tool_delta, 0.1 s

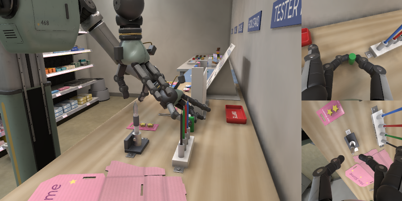R -52 150 595, 0 100 0, 80 0 -60, 36, tips 0 -28 145, 23 102 129, 0 26 147, -23 103 129. L 129 273 703, 58 59 -57, -70 0 -71, 10, tips 0 16 144, 23 -88 141, 0 -12 146, -23 -88 141. Camera 1134, -1 27 96, 100 3 0

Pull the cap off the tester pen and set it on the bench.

R501500511500500500492t500505500i500500500m500495500r500501500 L500500500500500500490t500495498i500498499m500509497r500498499
